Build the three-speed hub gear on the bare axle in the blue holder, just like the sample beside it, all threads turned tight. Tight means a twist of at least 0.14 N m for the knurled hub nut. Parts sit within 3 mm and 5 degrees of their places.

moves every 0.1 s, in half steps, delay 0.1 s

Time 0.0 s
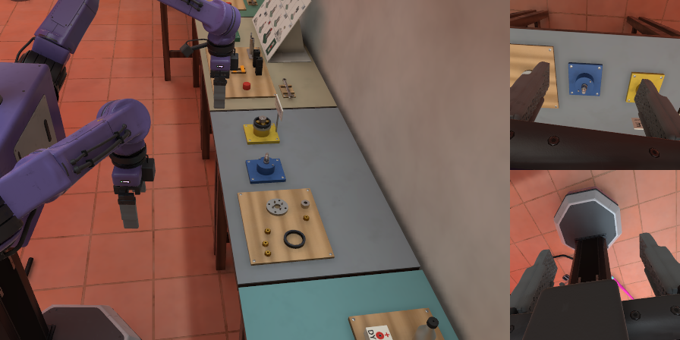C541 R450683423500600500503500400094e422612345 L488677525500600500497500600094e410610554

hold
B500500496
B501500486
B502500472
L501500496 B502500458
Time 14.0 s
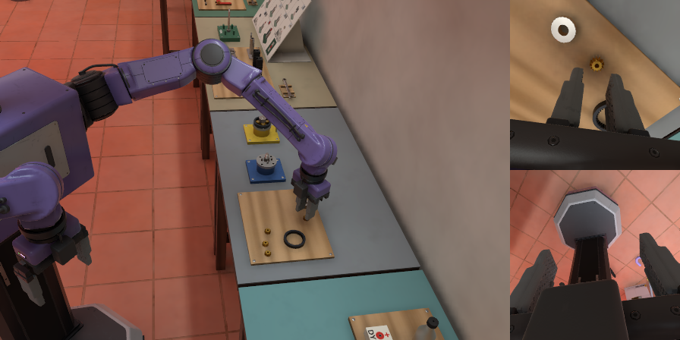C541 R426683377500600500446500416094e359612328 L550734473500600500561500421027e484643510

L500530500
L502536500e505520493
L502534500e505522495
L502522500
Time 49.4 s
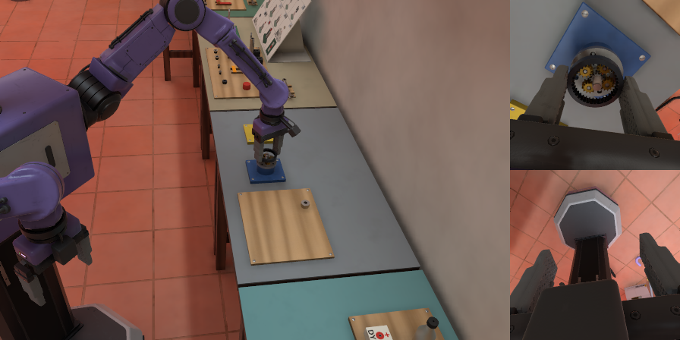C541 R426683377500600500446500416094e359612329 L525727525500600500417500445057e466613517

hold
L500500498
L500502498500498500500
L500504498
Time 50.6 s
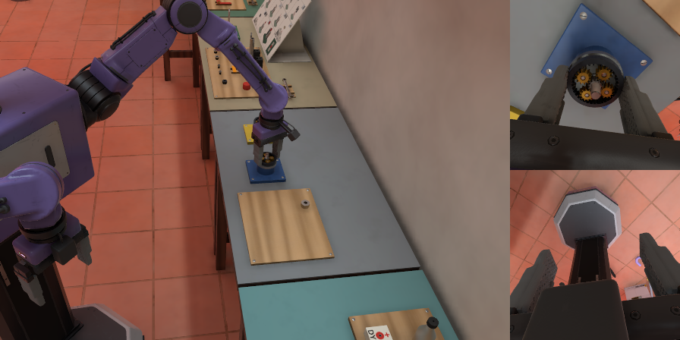C541 R426683377500600500446500416094e359612329 L525730525500600500417500444057e467615517

hold
L500500500
hold
hold
L500502500500500500510
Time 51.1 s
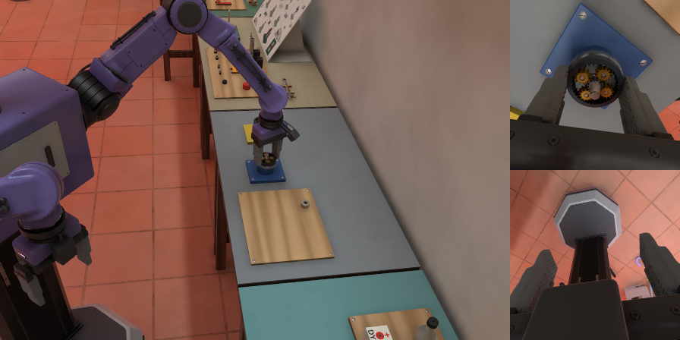C541 R426683377500600500446500416094e359612329 L525731525500600500417500444057e467615517

L500502500500500500509
L500498500
L500478500
L500458500
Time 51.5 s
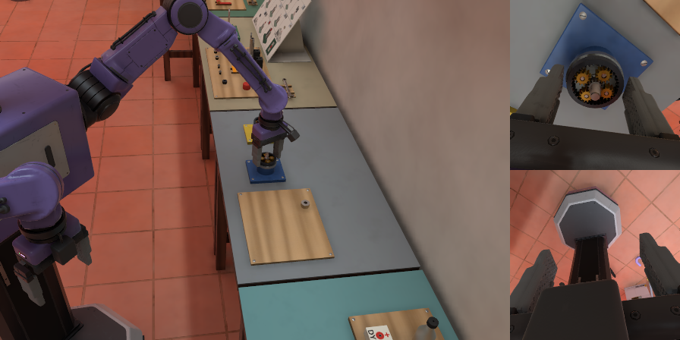C541 R426683377500600500446500416094e359612329 L525731525500600500417500444066e468615517

L501446496500498500500
L506446489500496500469e481476493
L523464464500490500500e501490482
L545486439500486500500
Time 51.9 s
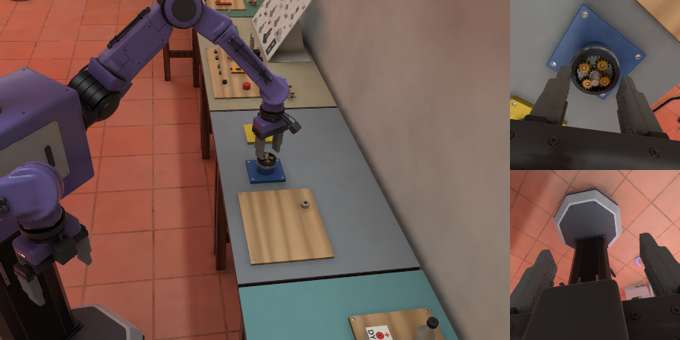C541 R425683377500600500446500416094e359612329 L526722524501600500418501443035e464610515

L564510414500482502500
L576524400500478500500
L579530391500476500500
L579532391500476498500
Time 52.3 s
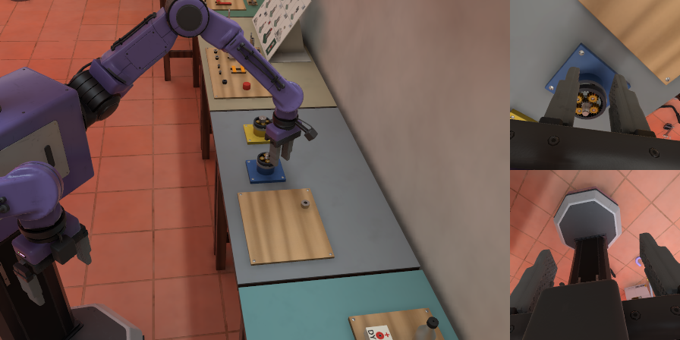C541 R426683377500600500446500416094e359612329 L537723509500600501425500433035e474616503

L571536396498478498500e551564436
L565540409498480498500e544568445
L547540434498484498500e533558461
L531536461500490498500e522544472
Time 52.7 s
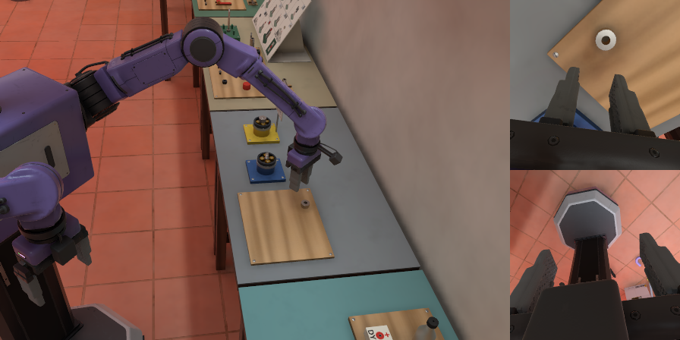C541 R426683377500600500446500416094e359612329 L548729493499600500434500425035e481625494

L513524482
hold
hold
hold
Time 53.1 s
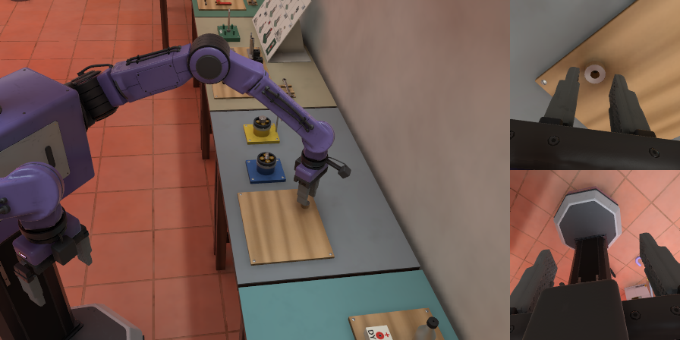C541 R426683377500600500446500416094e359612329 L552734488500600500437500422035e483631491

hold
L500514500500502500500
L500528500500504500500
L500538500
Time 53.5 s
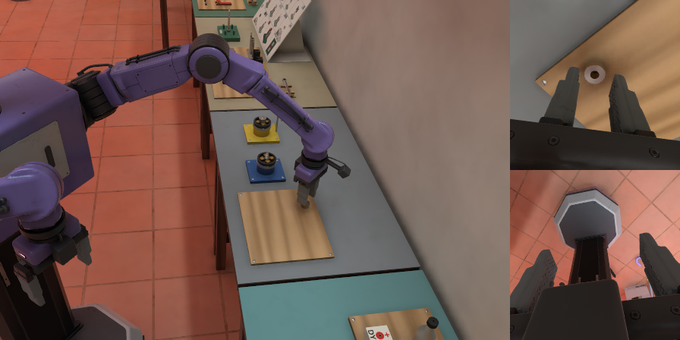C541 R426683377500600500446500416094e359612329 L552734488500600500437500422035e483631491

L502534502
L500524502
hold
hold
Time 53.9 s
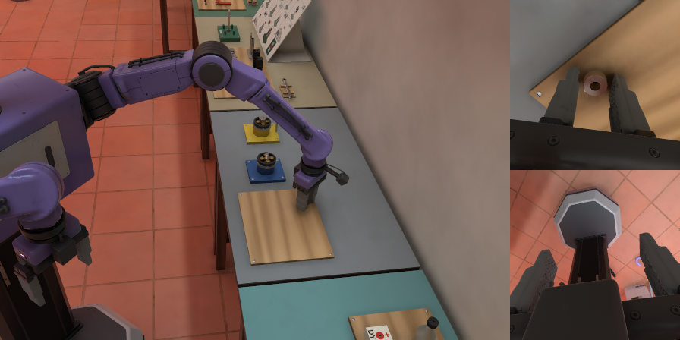C541 R426683377500600500446500416094e359612329 L552740488500600500436500423035e485635490

L500498498500500500482
hold
hold
hold
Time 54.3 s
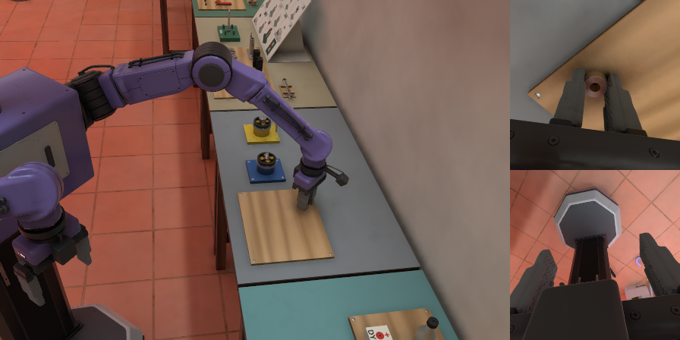C541 R426683377500600500446500416094e359612329 L552740488500600500436500423024e485635490

hold
L500498500500500500490
hold
L500500500
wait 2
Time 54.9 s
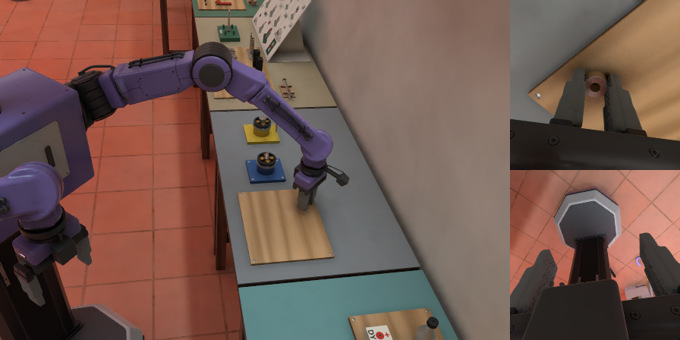C541 R426683377500600500446500416094e359612329 L553740488500600500436500423024e485635490

L500480500
L498460502500498500500
L490436512500494500500
L478428528500488500500
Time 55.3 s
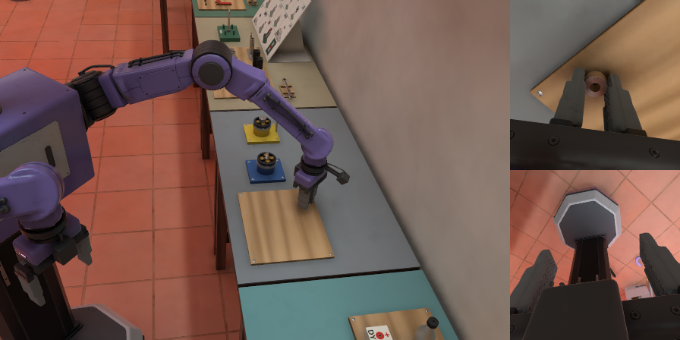C541 R426683377500600500446500416094e359612329 L553736488500600500436500423024e484631491

L459430553500484500500e464426518
L445440575500482500500
L431454593500480502500
L424468602500478502500
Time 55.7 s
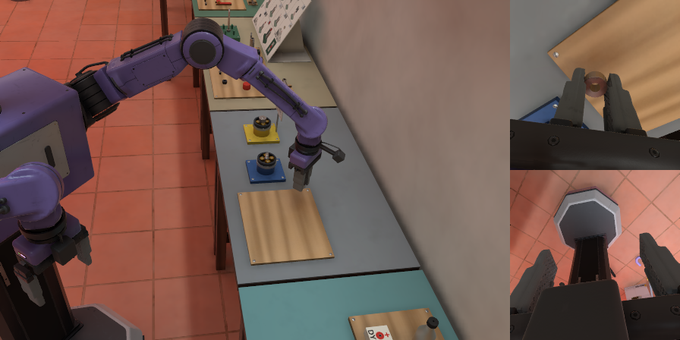C541 R426683377500600500446500416094e359612329 L547726495501600500443500418024e479621493

L423476605500478502500e458450531
L425480604500478502500e459458526
L431486593500480502500e468468519
L441496578500484502500e480480513
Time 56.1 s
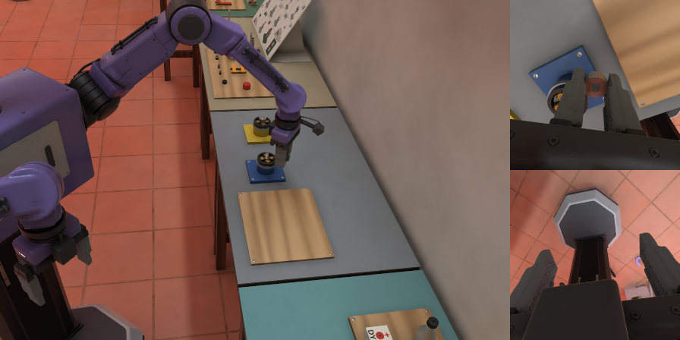C541 R426683377500600500446500416094e359612329 L532720516501600500456500410024e469610501

L460510555e493494505
L476520532e503504504
L490520514e507508503
L497512505502498500500e504504501
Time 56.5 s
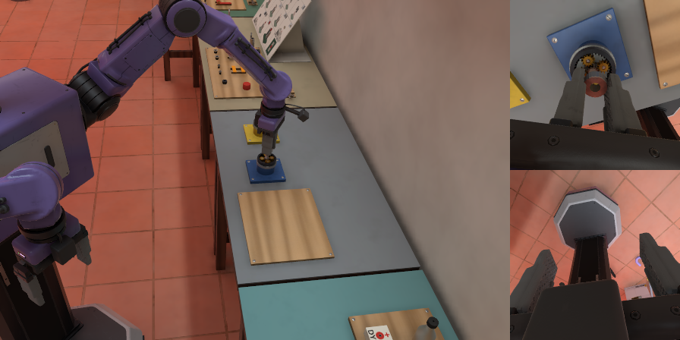C541 R425683377500600500446500416094e359612329 L525721525500600499461500408024e468609502

L500502500
hold
L500498498
hold
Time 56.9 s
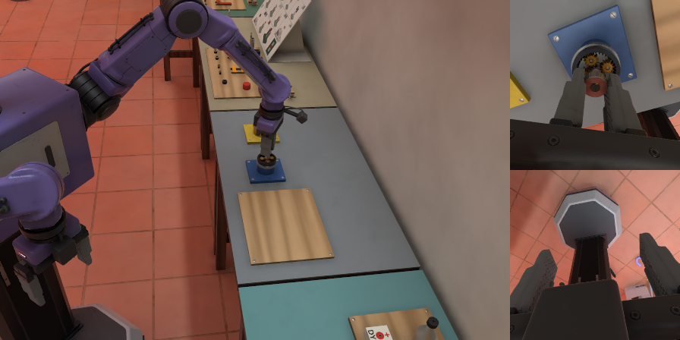C541 R426683377500600500446500416094e359612329 L525723525500600500461500408024e469609502

L500502500
L500504500
L500506500
L500508498
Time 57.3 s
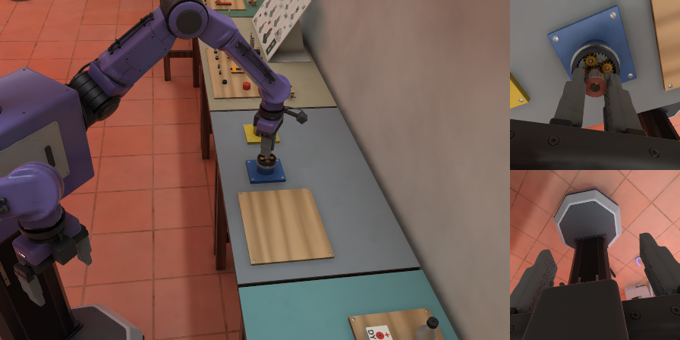C541 R426683377500600500446500416094e359612329 L525723525500600500461500408024e469610502

L500510500
L500512500
L500512500
L500512500
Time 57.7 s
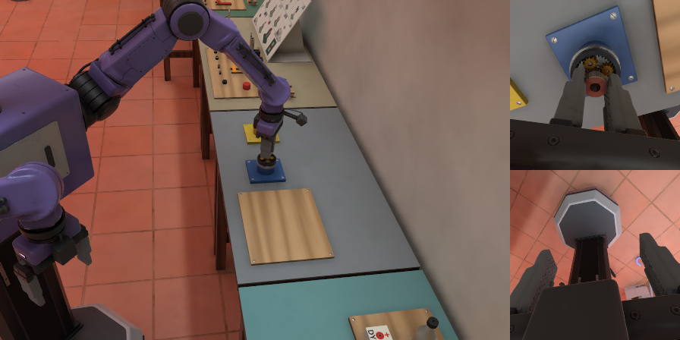C541 R426683377500600500446500416094e359612329 L525725525500600500462500408024e470611502

hold
hold
hold
L500500500500548500500
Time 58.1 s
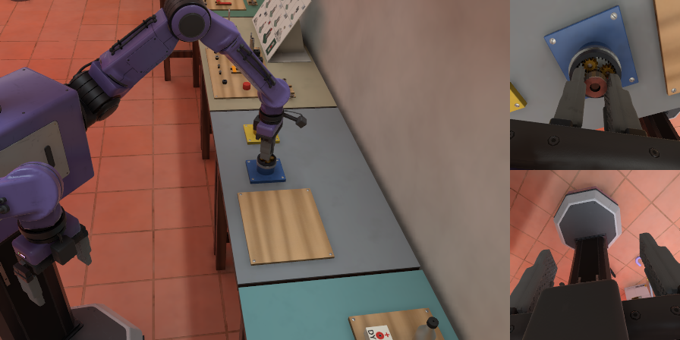C541 R426683377500600500446500416094e359612329 L525726525500600500461500408024e470611502

L500500500500594500500
L500500500500628500500e482502557
L500502500500634500500
L500502500500634500500
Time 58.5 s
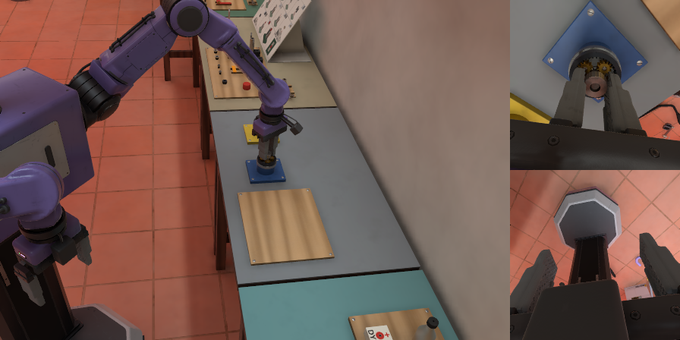C541 R426683377500600500446500416094e359612329 L525726525500600500413500451024e468612510

L500502498500634500500e479512562
L500502498500634500500e481512549
L500500498498636500500e489510532
L498502498498636500500e498504510
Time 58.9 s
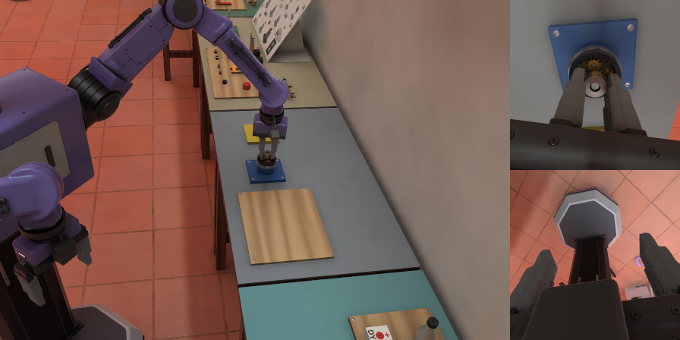C541 R426683377500600500446500416094e359612329 L525726525500600501402500521024e465613518

L498502498500636500500e500502502
L498502498500634500500e500502502
L498502498500634500500e499502506
L498502498500634502500e502500500
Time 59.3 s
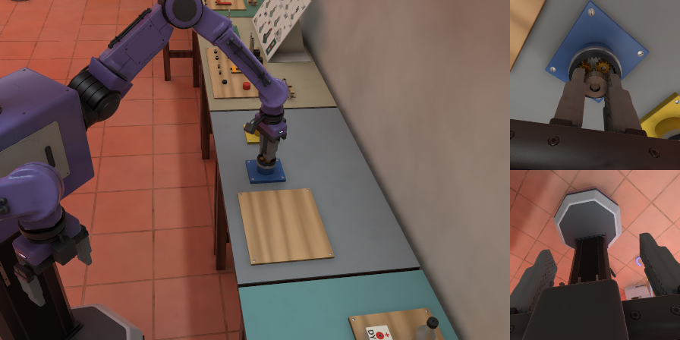C541 R426683377500600500446500416094e359612329 L525726525501600500460500592024e464613520

L498502500500636502500e502500500
L498502500500636500500e500500500
L496502501500636500500e500500498
L496502501502634500500e500500498
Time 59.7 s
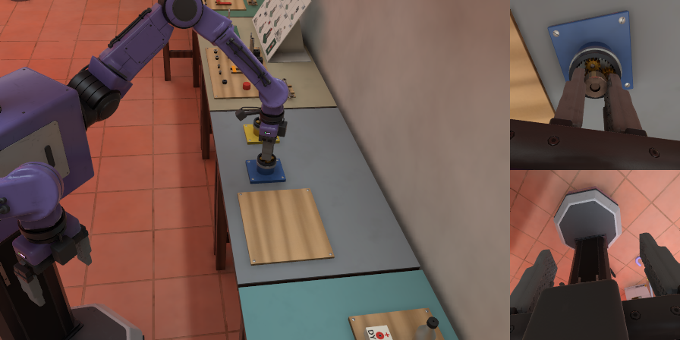C541 R426683377500600500446500416094e359611329 L525727525501600500532500595024e464614520

L498502500502634500500e500502500
L498500500502636500500e500500500
L498500500500636500500e502500498
L498500502502636500500e502500498
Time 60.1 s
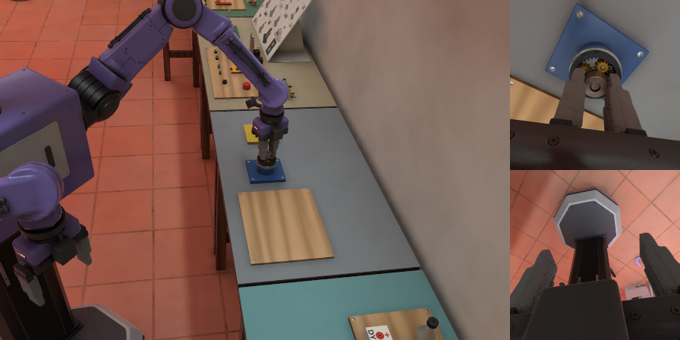C541 R426683377500600500446500416094e359612329 L525727525500600500592500540024e464614520

L498500502502634500500e500500502
L498500502502636500500e502500500
L498500502500636500500e502500498
L500500502500636500500e500500498
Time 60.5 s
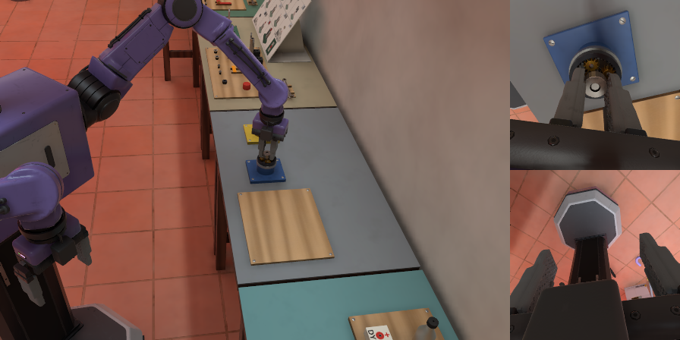C541 R426683377500600500446500416094e359612329 L525727525500600500586500449024e464614520

L500500502500634500500e496506513
L500500502500634500500
L500500502500636500500
L500502500500636500500
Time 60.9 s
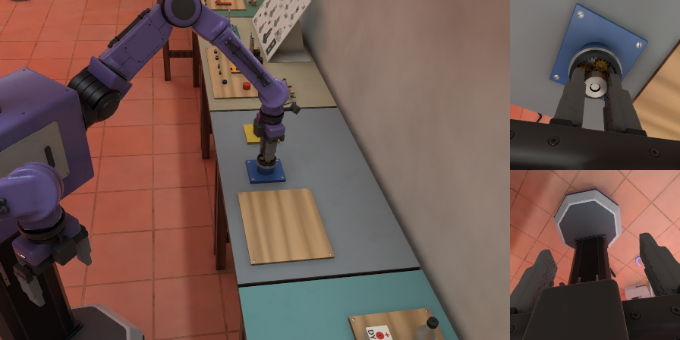C541 R426683377500600500446500416094e359612329 L525727525500600500520500402024e462616525

L502502500500616500500
L502502498500572500500e487524536
hold
hold
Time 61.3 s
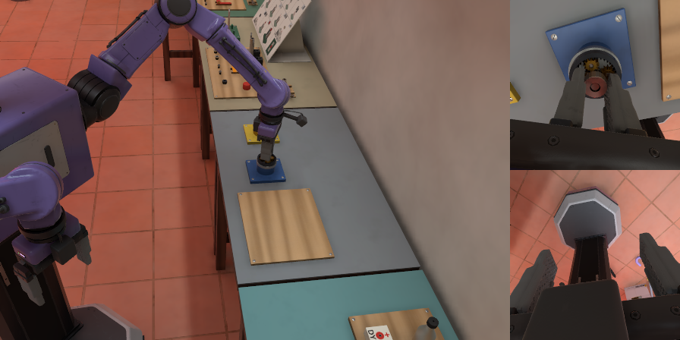C541 R425683377500600500446500416094e359612329 L525727525500600500469500405024e460619531

hold
L502502498500500500510
L502502498500500500507
L500502500500492500500
